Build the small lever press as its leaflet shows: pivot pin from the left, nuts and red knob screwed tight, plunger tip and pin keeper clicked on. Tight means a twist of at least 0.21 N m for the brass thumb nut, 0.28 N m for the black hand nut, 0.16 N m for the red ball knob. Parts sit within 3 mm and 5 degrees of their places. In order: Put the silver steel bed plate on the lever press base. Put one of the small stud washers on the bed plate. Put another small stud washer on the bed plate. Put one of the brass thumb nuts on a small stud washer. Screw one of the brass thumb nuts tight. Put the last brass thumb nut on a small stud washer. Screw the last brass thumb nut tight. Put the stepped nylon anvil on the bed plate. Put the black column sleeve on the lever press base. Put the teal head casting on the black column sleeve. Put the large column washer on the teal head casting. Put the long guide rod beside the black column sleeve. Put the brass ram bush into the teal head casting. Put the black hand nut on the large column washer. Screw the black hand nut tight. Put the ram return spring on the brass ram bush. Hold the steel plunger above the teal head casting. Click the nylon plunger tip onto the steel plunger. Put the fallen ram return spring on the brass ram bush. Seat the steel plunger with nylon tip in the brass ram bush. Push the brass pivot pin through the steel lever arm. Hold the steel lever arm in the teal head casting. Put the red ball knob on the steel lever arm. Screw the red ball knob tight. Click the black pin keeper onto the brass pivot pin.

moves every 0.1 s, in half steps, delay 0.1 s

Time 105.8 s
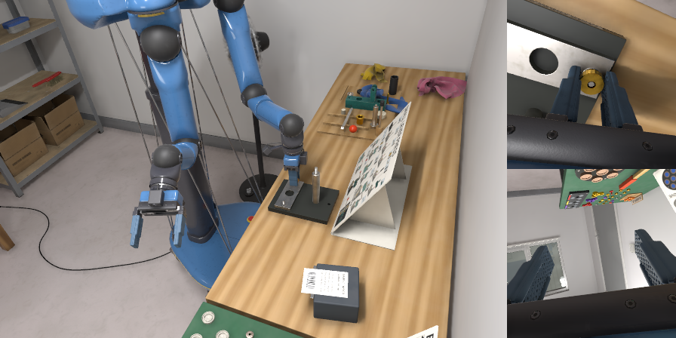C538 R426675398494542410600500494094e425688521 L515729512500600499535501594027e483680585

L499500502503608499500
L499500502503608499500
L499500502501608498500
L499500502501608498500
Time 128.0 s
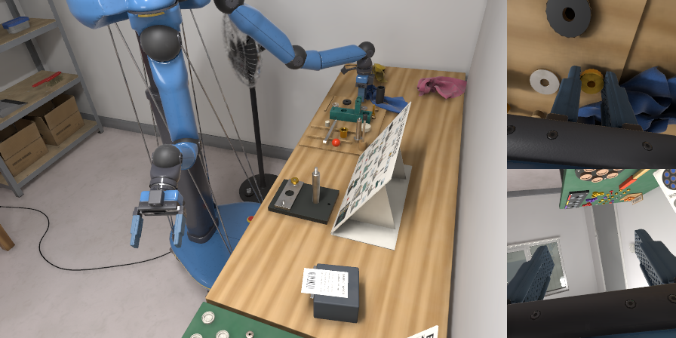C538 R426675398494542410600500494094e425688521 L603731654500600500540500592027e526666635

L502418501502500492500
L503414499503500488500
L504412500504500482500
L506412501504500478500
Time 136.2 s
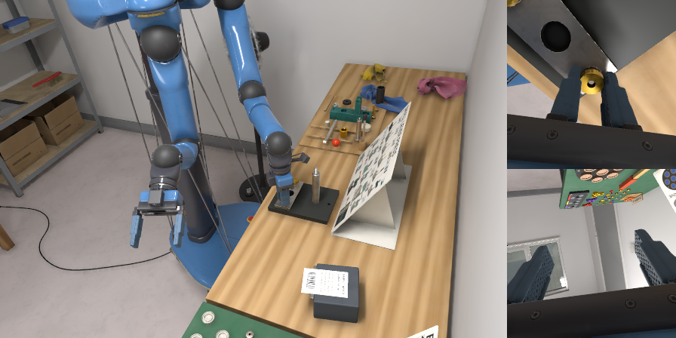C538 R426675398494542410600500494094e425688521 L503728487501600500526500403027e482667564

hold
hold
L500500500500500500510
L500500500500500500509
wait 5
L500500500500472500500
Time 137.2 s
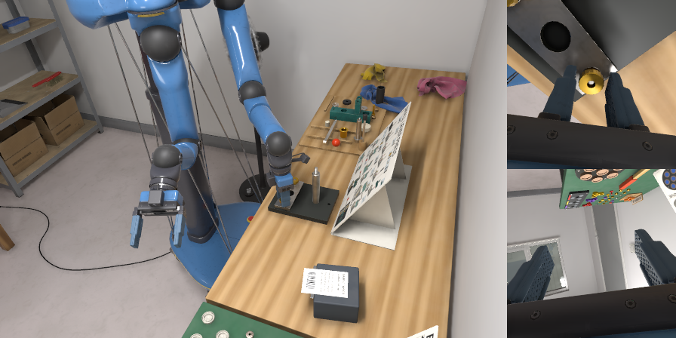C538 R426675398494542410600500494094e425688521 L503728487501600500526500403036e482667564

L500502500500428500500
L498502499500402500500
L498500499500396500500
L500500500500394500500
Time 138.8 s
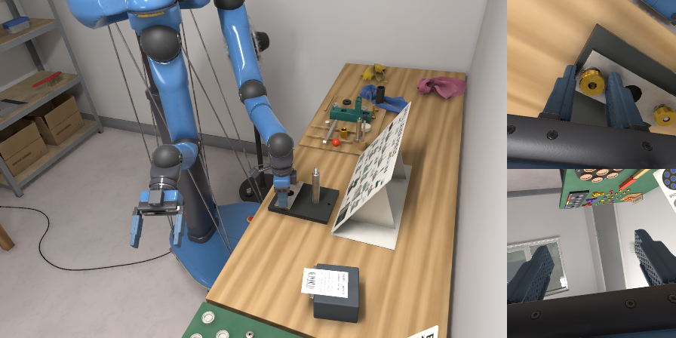C538 R426675398494542410600500494094e425688521 L503729486499600501498499600036e483666563

L502500501499394497500
L502502501498394499500
L502502501498394499500
L500500500501394498500
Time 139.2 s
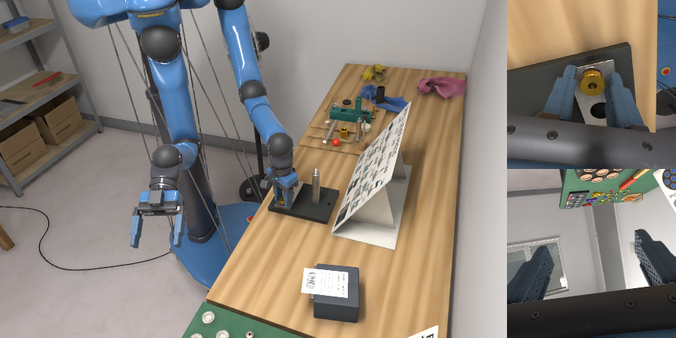C538 R426675398494542410600500494094e425688521 L503729486499600500426499568036e483667563

L500500500501396498500
L500500500501422498500
L500500500500466500500
L500498500
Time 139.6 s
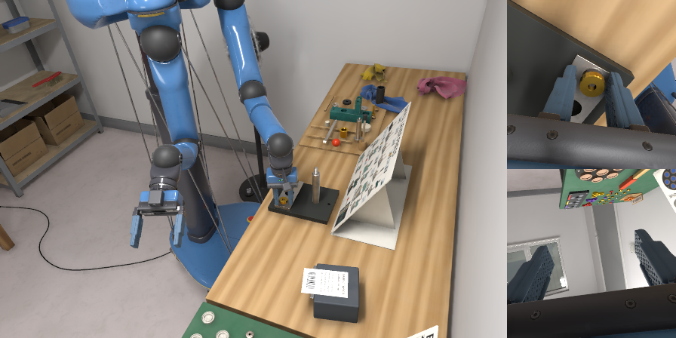C538 R426675398494542410600500494094e425688521 L503729486500600501400500501036e483666563

hold
L500500500500500500465
L500500500
hold
hold
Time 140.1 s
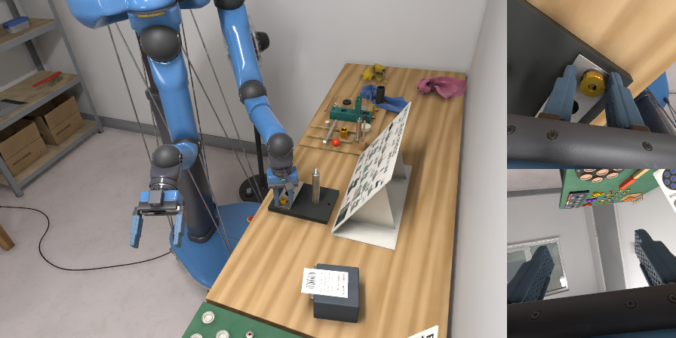C538 R426675398494542410600500494094e425688521 L503729486500600500400500498036e483666563

hold
hold
hold
L502500501501528498500
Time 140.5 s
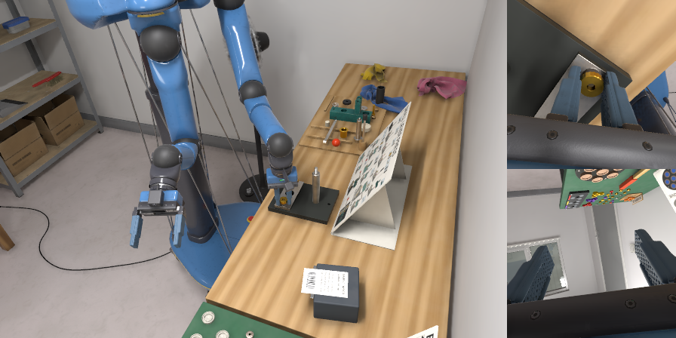C538 R426675398494542410600500494094e425688521 L503729486499600500400499498027e483666563

L502500501501572498500
L502500501500598500500
L502500501500606500500
L500500500501608498500
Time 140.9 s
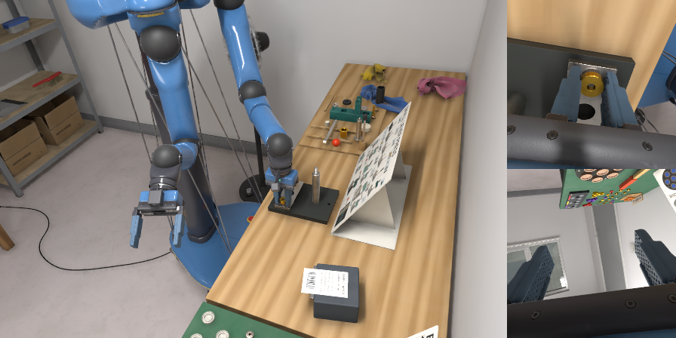C538 R426675398494542410600500494094e425688521 L503729486500600500414500551027e483666563

L500500500501608498500
L500500500502606501500
L500500500502606501500
L500500500502606501500
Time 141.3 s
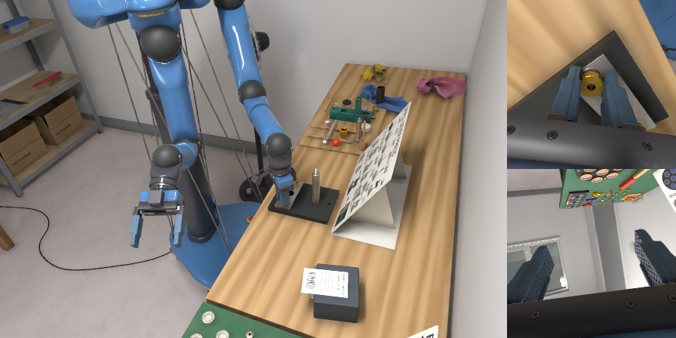C538 R426674398494542410600500494094e425688521 L503729486501600500479500598027e482667563

L500500500503606499500
L500500500503606499500
L500500500503606499500
L500500500503606499500
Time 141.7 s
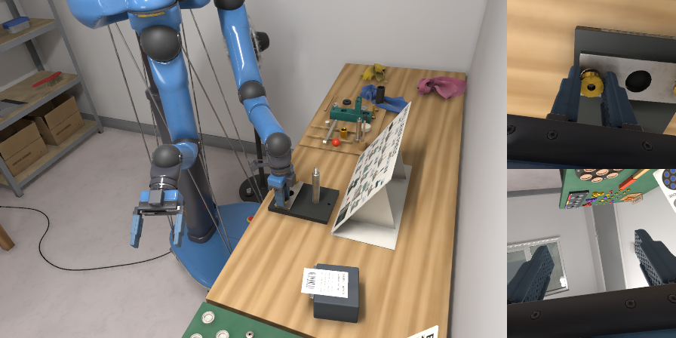C538 R426674398494542410600500494094e425688521 L503729487501600500556500583027e482667564

L500500500503606499500
L500500500503606499500
L500500500503606499500
L500500500503606499500
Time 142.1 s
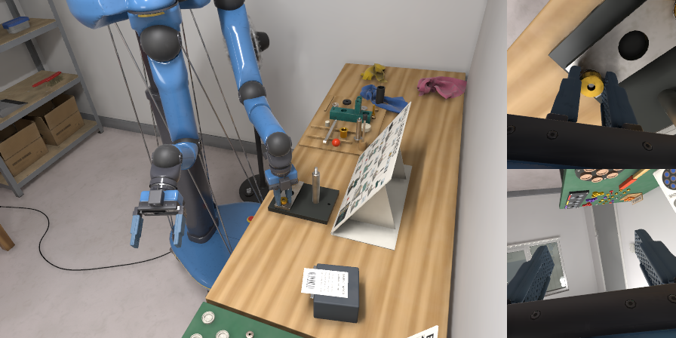C538 R426675398494542410600500494094e425688521 L503729487501600500599499516027e482668564

L498500499503606499500
L498500499500606500500
L498500499500606500500
L500500500502606501500
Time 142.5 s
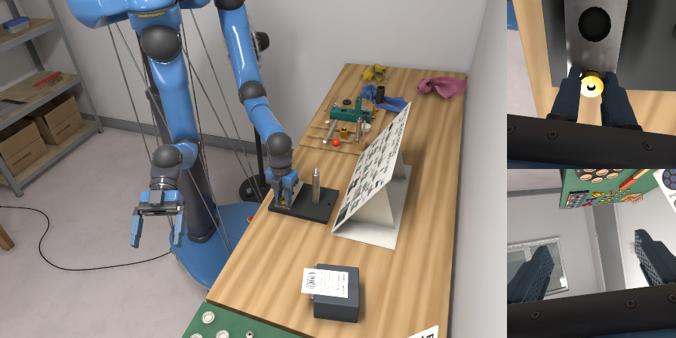C538 R426675398494542410600500494094e425688521 L503729487501600499579499439027e482668564

L500500500502606501500
L499500502502578501500
L497500501502534501500
hold
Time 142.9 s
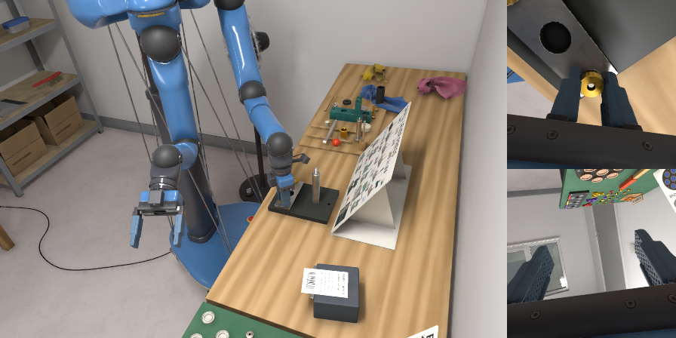C538 R426675398494542410600500494094e425688521 L504729487500600499526499404027e483668564

hold
L499500502502500501510
L499500502502500501509
hold
hold
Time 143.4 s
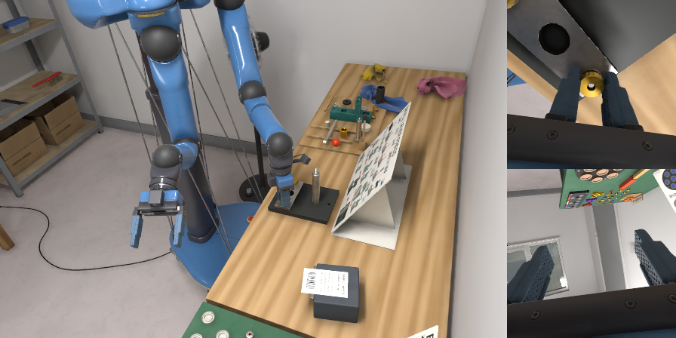C538 R426675398494542410600500494094e425688521 L503729487500600499525499403035e483668564

L500498500500488500500
L499498502500450500500
L499498502501412498500
L497498501499398497500
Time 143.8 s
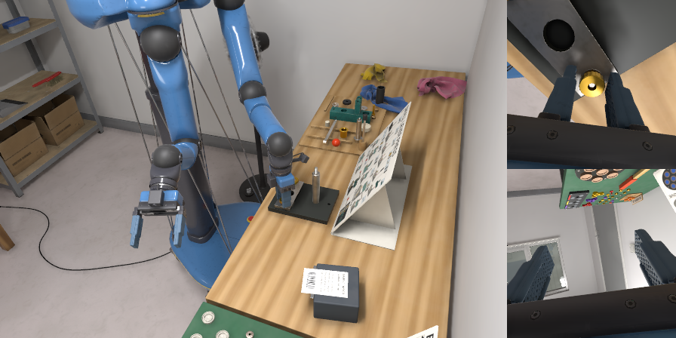C538 R426675398494542410600500494094e425688521 L503729487500600500542500409036e483667564

L497498501498394499500
L499500502500394500500
L499500502500394500500
L497498501499394497500
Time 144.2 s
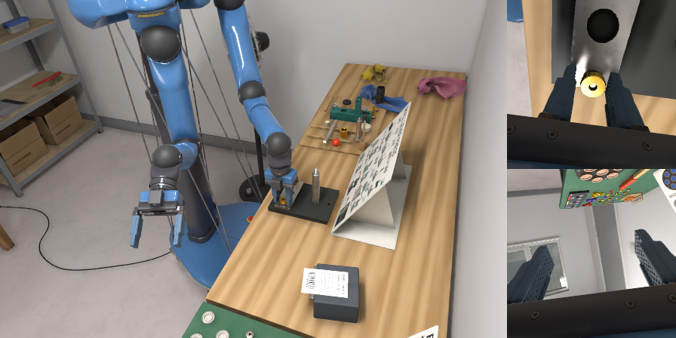C538 R426675398494542410600500494094e425688521 L503729487501600500594499466036e482668564

L497498501499394497500
L498500499500394500500
L501500498500394500500
L501500498498396499500
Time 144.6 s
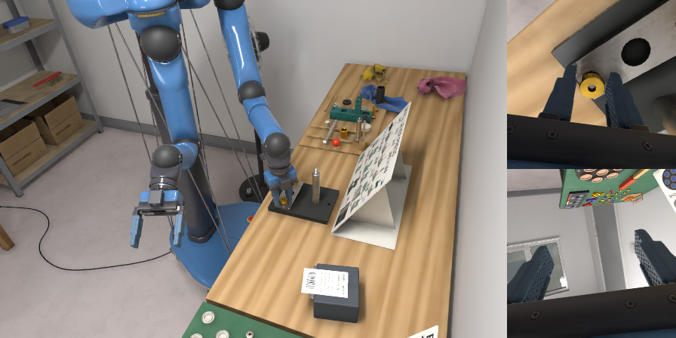C538 R426675398494542410600500494094e425688521 L503729487501600501589498546036e482667564

L500500500498396499500
L500500500498394499500
L501500498499394497500
L501500498499394497500
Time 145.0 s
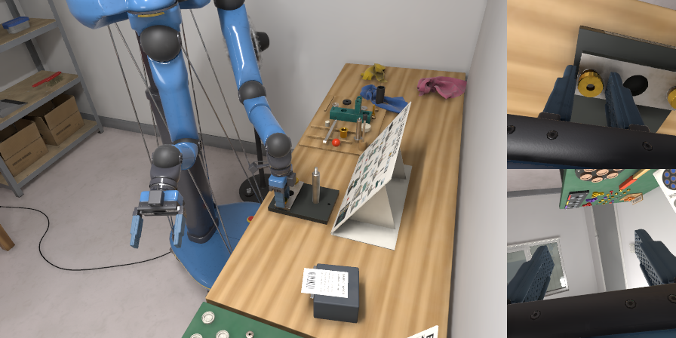C538 R426675398494542410600500494094e425688521 L503729487501600502529498596036e482667563

L499500497498394499500
L500500500498394499500
L502500501498394499500
L503500499498394499500
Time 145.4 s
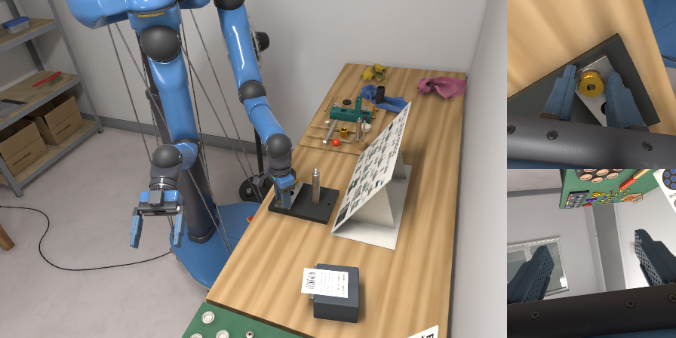C538 R426675398494542410600500494094e425688521 L503729486500600502450499586036e483666563

L503500499498394499500
L503500499498396499500
L500500500498406499500
L500500500500444500500
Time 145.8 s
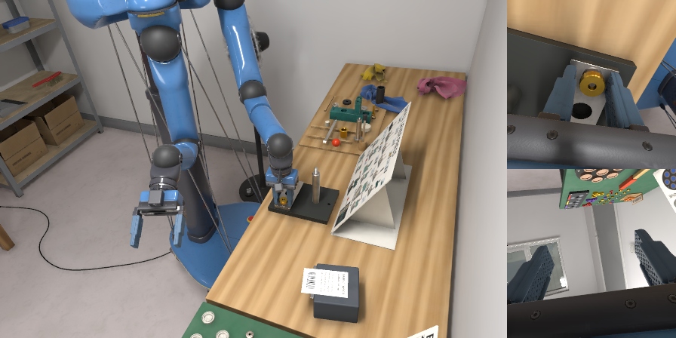C538 R426675398494542410600500494094e425688521 L503729486500600501403500523036e483666563

L500500500500482500500
hold
hold
L500498500500500500465
hold
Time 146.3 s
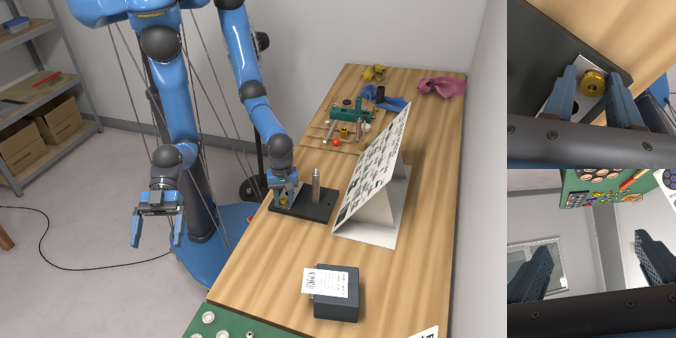C538 R426675398494542410600500494094e425688521 L503729486500600500400500498036e483666563

hold
hold
hold
L502500501
L502500501500510500500
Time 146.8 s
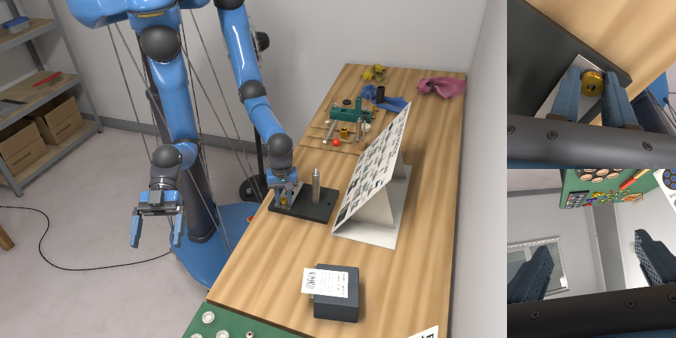C538 R426675398494542410600500494094e425688521 L503729486500600500400500498027e483666563

L502500501501550498500
L500500500501588498500
L500500500500604500500
L500500500500606500500
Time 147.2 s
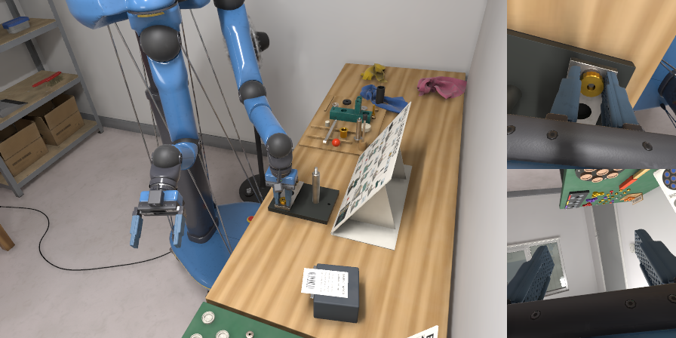C538 R426675398494542410600500494094e425688521 L503729486500600501410500543027e483666563

L500500500500606500500
L500500500502606501500
L500500500502606501500
L501500498502606501500
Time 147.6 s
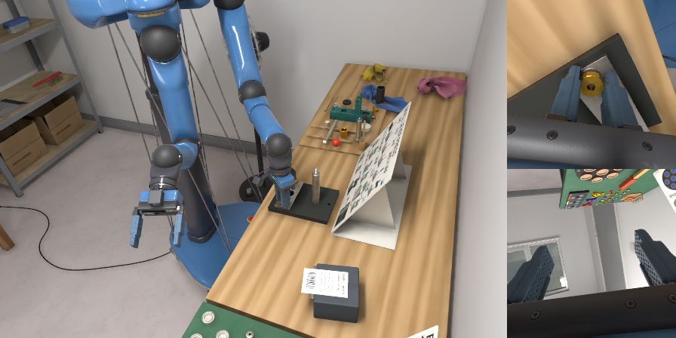C538 R426674398494542410600500494094e425688521 L503729486500600500469500595027e483667563

L501500498502606501500
L500500500502606501500
L500500500502606501500
L500500500503606499500
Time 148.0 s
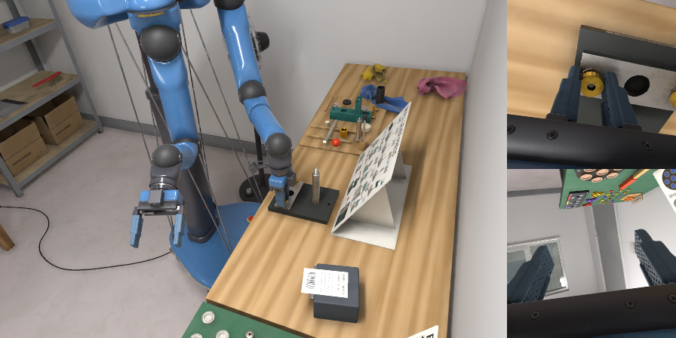C538 R426674398494542410600500494094e425688521 L503729487500600500548500588027e482667564

L500500500501606498500
L500500500500606500500
L498500499502606501500
L498500499501606498500
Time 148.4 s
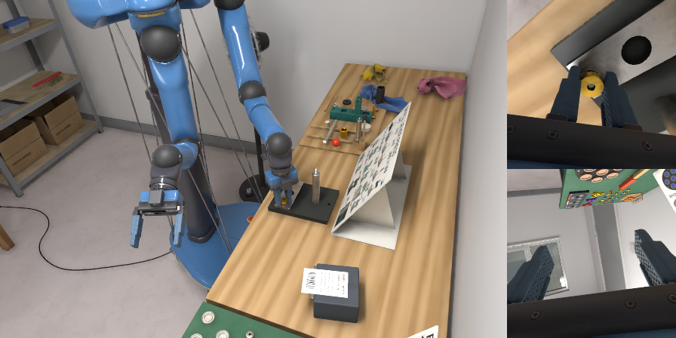C538 R426675398494542410600500494094e425688521 L503729487500600500597500526027e482668564

L498500499500606500500
L498500499502606501500
L498500499502606501500
L498500499500606500500
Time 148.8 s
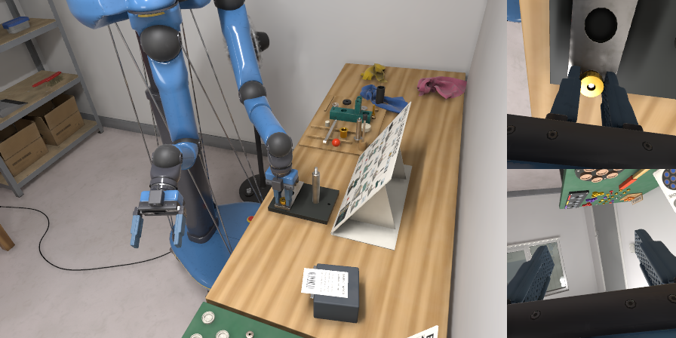C538 R426675398494542410600500494094e425688521 L503729487500600500585500448027e483667564

L498500499500606500500
L497500501502594501500
L497500501502556501500
hold
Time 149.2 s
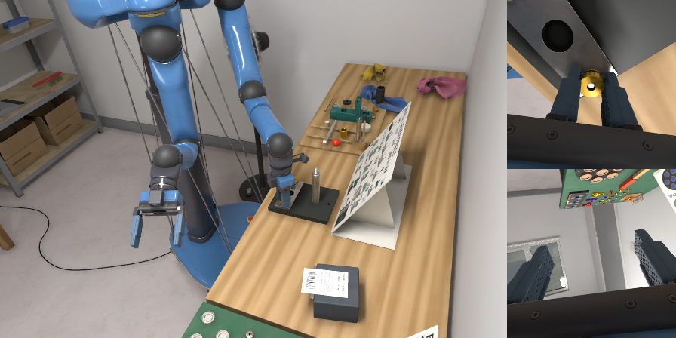C538 R426675398494542410600500494094e425688521 L504729487500600499529499404027e483667564

hold
L497500501502500501510
L497500501502500501508
hold
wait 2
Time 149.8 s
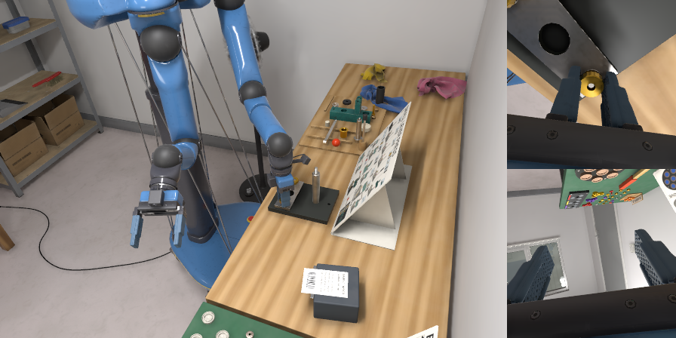C538 R426675398494542410600500494094e425688521 L504729487500600499526499403028e483667564

L500500500500500500500
hold
L501500503500472500500
L499498502500428500500
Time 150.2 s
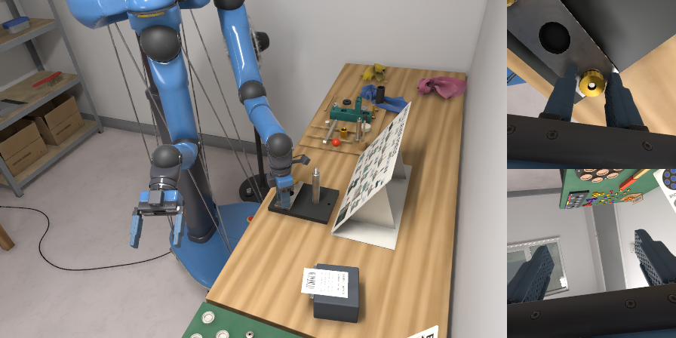C538 R426675398494542410600500494094e425688521 L503730487500600500526500403035e483667564

L499498502500402500500
L499498502501394498500
L499498502501394498500
L497498501498394499500
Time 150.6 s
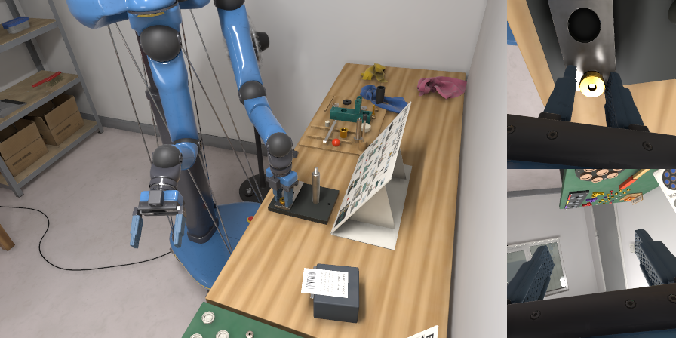C538 R426675398494542410600500494094e425688521 L503729487500600500580500440035e483667564

L497498501498394499500
L497500501500396500500
L498500499500394500500
L500500500500394500500
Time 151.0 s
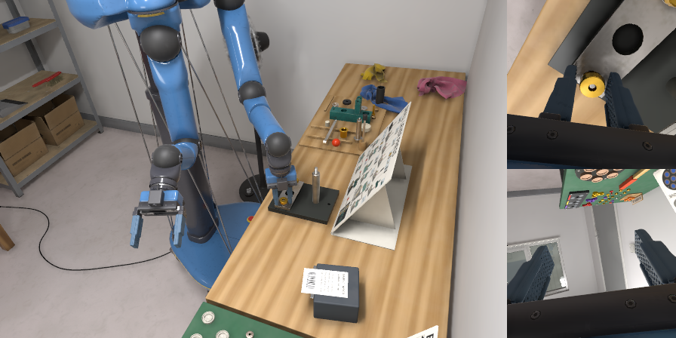C538 R426675398494542410600500494094e425688521 L503729487501600500599499516035e482667564

L500500500501394498500
L500500500501394498500
L499500497498394499500
L501500498498394499500
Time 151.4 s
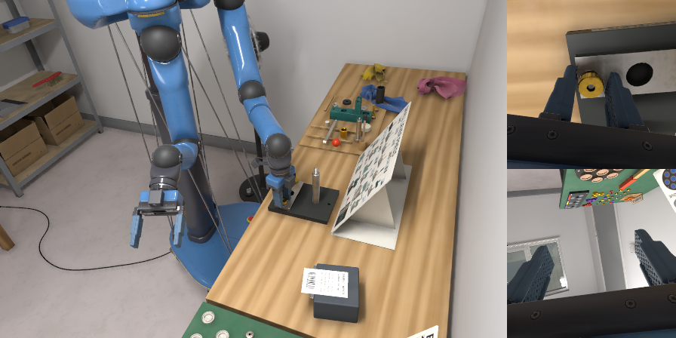C538 R426675398494542410600500494094e425688521 L503729487501600502556498583035e482667563

L500500500498396499500
L501500498498394499500
L501500498500394500500
L501498498500394500500
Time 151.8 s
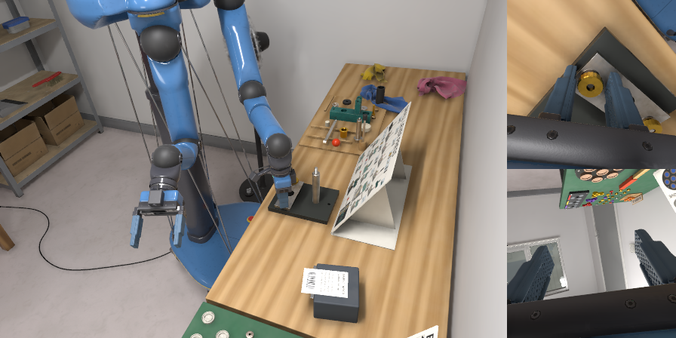C538 R426675398494542410600500494094e425688521 L503730487500600501478499597035e483667563

L502500501499394497500
L503500499499394497500
L501500498498394499500
L503500499498394499500
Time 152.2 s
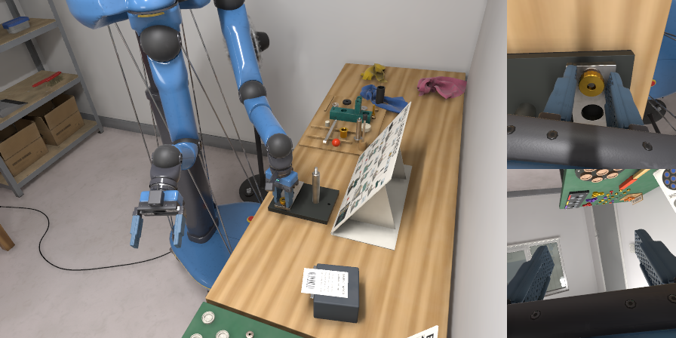C538 R426675398494542410600500494094e425688521 L503730486500600501414499551035e483666563

L502500501500422500500
L500500500500466500500
hold
hold
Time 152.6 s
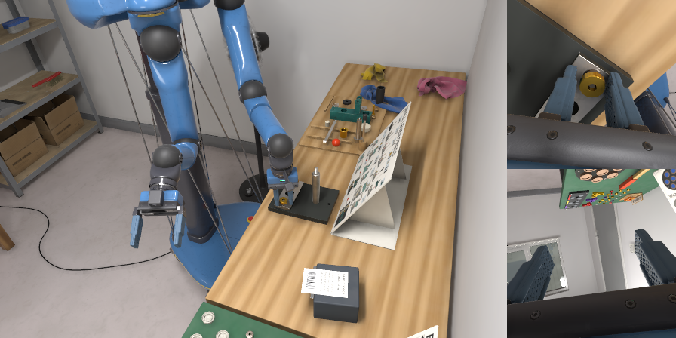C538 R426675398494542410600500494094e425688521 L504730486500600501400500497035e483666563

L499498502500502500465
hold
L500500500
hold
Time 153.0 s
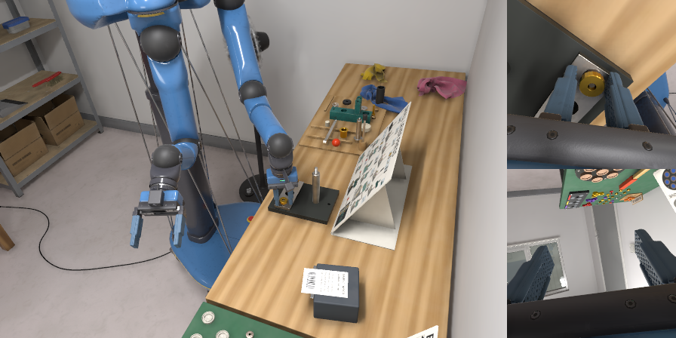C538 R426675398494542410600500494094e425688521 L503729486500600500400500498028e483666563

L503500499500510500500
L501500498500548500500
L501500498501588498500
L501500498500604500500
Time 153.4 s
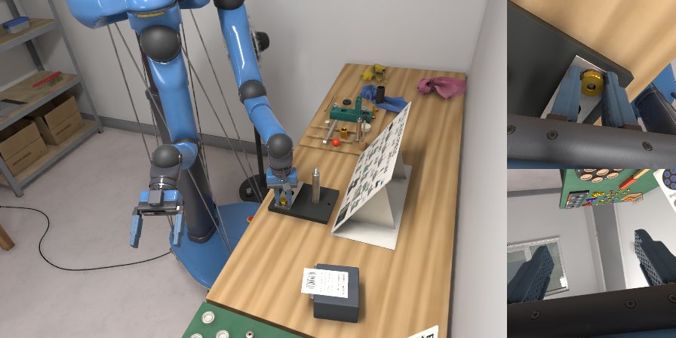C538 R426675398494542410600500494094e425688521 L503729486500600501401500514027e483666563

L501500498500606500500
L501500498500606500500
L500500500500608500500
L498500499502608501500
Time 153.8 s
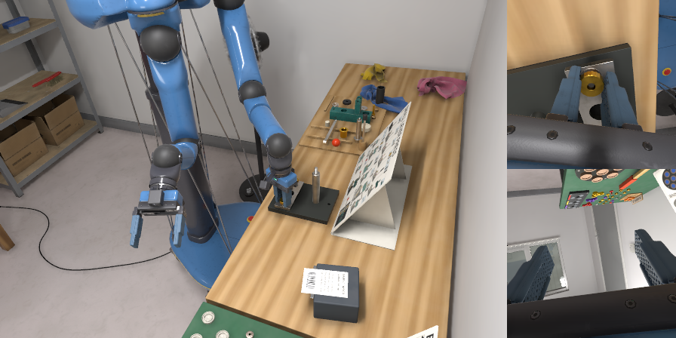C538 R426675398494542410600500494094e425688521 L503729486500600500441500580027e483667563

L498500499502606501500
L498500499502606501500
L498500499502606501500
L498500499503606499500
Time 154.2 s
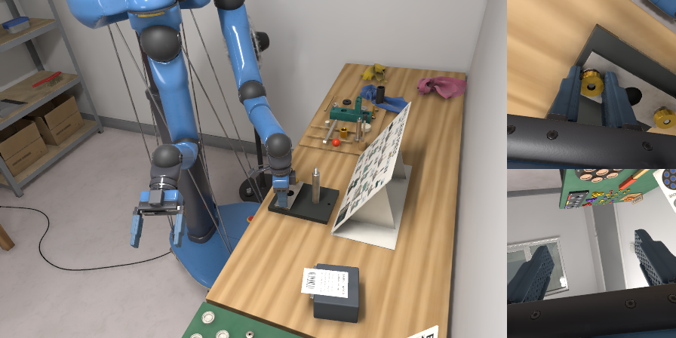C538 R426674398494542410600500494094e425688521 L503730487501600500518500598027e482667564

L498500499503606499500
L498500499502606501500
L498500499500606500500
L498500499500608500500
